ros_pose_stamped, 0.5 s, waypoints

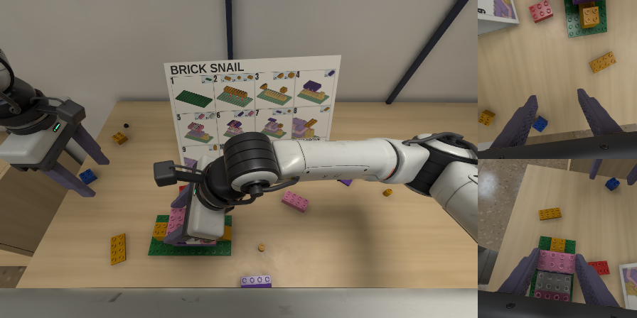R 287 132 99, 0 57 -82, 100 0 -1, 62. L 380 320 128, 0 0 -100, -100 0 0, 71. Base. Head 0 54. Camera 143 0 522, 58 0 -81, 0 -100 0
right_pose: {position: {x: 0.2868, y: 0.1325, z: 0.0994}, orientation: {x: -0.677, y: -0.673, z: -0.208, w: 0.212}}
right_gripper: {position: 0.0622}
left_pose: {position: {x: 0.3796, y: 0.3199, z: 0.1285}, orientation: {x: -0.706, y: 0.708, z: 0.001, w: 0.001}}
left_gripper: {position: 0.0713}
base: {forward: 0.0000, left: 0.0000, turn_left: 0.000}
head: {pan: 0.000, tilt: 0.949}

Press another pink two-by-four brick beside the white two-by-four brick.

right_pose: {position: {x: 0.2871, y: 0.1308, z: 0.0745}, orientation: {x: -0.676, y: -0.674, z: -0.211, w: 0.211}}
right_gripper: {position: 0.0522}
left_pose: {position: {x: 0.3798, y: 0.3199, z: 0.1286}, orientation: {x: -0.707, y: 0.708, z: 0.001, w: 0.001}}
base: {forward: -0.0001, left: 0.0000, turn_left: 0.000}
